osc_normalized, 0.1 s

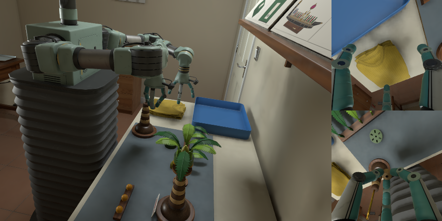R 387 38 210, 1 0 -100, -86 -51 0, 18, tips 0 -16 147, 15 8 146, -16 9 147. L 480 363 139, 0 0 -100, 0 -100 0, 142, tips 0 82 147, 71 -41 147, -71 -41 147. Base. Camera 570 -909 648, -12 89 -43, 98 18 10

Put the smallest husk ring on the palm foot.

[-0.074, 0.090, 0.111, 0.000, 0.000, 0.000, 0.95, 0.000, 0.000, 0.000, 0.000, 0.000, 0.000, 0.000, 0.000, 0.000, 0.000, 0.000, 0.000, 0.000, 0.000, 0.000, -1.00, 0.000, 0.000, 0.000, 0.000, 0.000, 0.000, 0.000, 0.000, 0.000, 0.000, 0.000, 0.000]
